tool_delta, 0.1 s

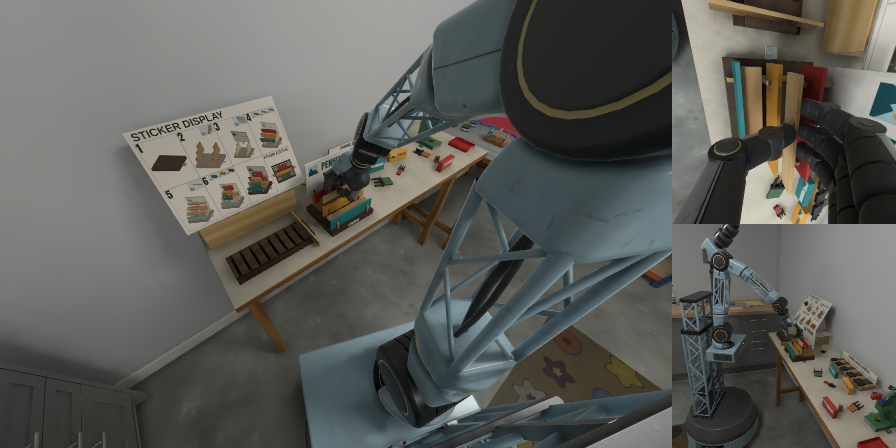R 18 511 609, -26 90 35, -55 -44 71, 0, tips 0 2 169, 30 25 179, 0 26 179, -30 26 179. Base. Camera 1507, 0 74 67, 100 0 0

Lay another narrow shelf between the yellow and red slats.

R501500501502500501500t500502499i500498499m500497499r500497499 B500500500
